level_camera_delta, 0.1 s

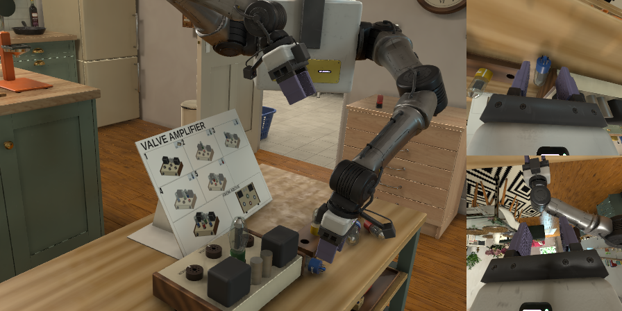R 151 200 939, 47 84 -26, 49 0 87, 50. L 235 530 870, -14 98 10, -53 0 -85, 47. Base. Camera 602, 1 34 94, 100 -4 0

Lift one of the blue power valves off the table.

R500500500 L496509501 B500500500
